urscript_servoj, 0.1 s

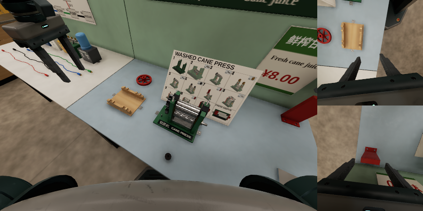R joints 131 85 -113 74 88 -107 16, 440 -762 1050, 0 0 -100, 47 88 0, 110. L joints 136 58 -114 116 118 -94 129, 479 330 1130, 0 0 -100, -97 26 0, 69. Torso joints 661. Base. Head 0 52. Camera 128 -1 1379, 61 0 -79, 0 -100 0
servoj([2.2818, 1.4857, -1.9774, 1.2985, 1.5404, -1.8761, 0.2827]) # right
rq_move(36) # right
servoj([2.3696, 1.0054, -1.9892, 2.0222, 2.0536, -1.6461, 2.2557]) # left
rq_move(117) # left
set_torso([0.661])
set_base([0.000, 0.000, 0.0000])
set_head([-0.0006, 0.9159])

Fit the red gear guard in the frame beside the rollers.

servoj([2.2777, 1.4877, -1.9784, 1.3003, 1.5414, -1.8711, 0.2828]) # right
set_base([0.000, 0.000, 0.0002])
